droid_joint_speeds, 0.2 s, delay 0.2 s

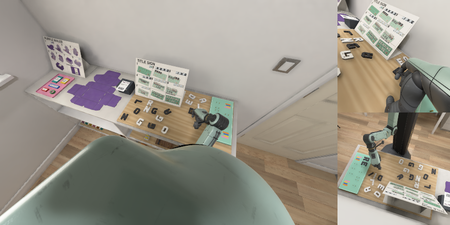R joints -3 2 121 31 -98 -24, 480 151 69, -16 15 -98, 73 68 -1, 35, tips 20 19 135, 20 94 137, 8 52 89, -13 49 79. Torso joints 646. Base. Head 41 58. Camera 82 44 791, 40 34 -85, 65 -76 0

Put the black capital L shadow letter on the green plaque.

[-0.62, 0.16, -0.16, -0.11, 0.04, -0.06, 0.69, 0.000, 0.000, 0.000, 0.000, 0.000, 0.000, 0.000, 0.000, 0.000, 0.000, 0.000, 0.000, 0.000, 0.000, 0.000, 0.00, 0.00, 0.00]
